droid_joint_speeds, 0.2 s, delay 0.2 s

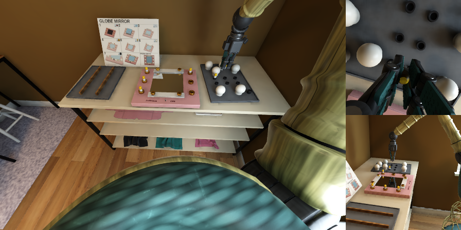R joints 155 20 -20 102 -11 -47 85, 666 -548 123, 1 0 -100, -97 26 -1, 11. Torso joints 460. Base. Head -19 52. Camera 121 -25 521, 58 -20 -79, -33 -95 0

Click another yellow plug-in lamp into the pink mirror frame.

[-0.01, -0.27, 0.23, 0.19, 0.15, 0.10, 0.23, 1.00, 0.001, 0.000, 0.000, 0.00, 0.00, 0.00]
